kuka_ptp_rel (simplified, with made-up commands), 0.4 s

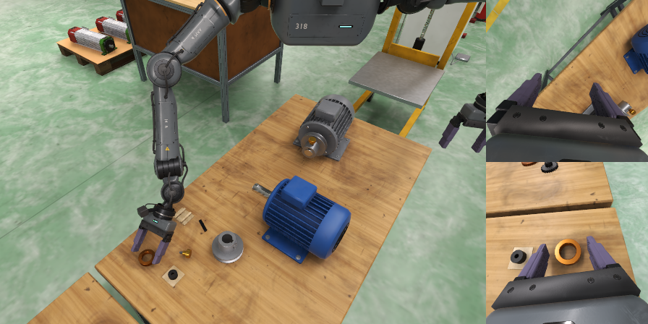R joints 50 48 -109 57 9 -31 -59, 585 -540 28, 70 -37 -61, -47 -88 0, 74. L joints -12 95 -1 126 -66 -2 -56, 351 405 284, 13 -13 -98, -3 -99 13, 94. Torso joints 651. Base. Camera 1057 -233 924, -70 -1 -72, -2 100 0

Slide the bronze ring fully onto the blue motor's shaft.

R: PTP_REL {A1 -1.07, A2 -2.01, A3 0.18, A4 -3.78, A5 0.17, A6 1.58, A7 0.65}
R: GRIP(66.0)
L: PTP_REL {A1 0.08, A2 -0.01, A3 -0.07, A4 0.00, A5 -0.02, A6 0.00, A7 0.00}
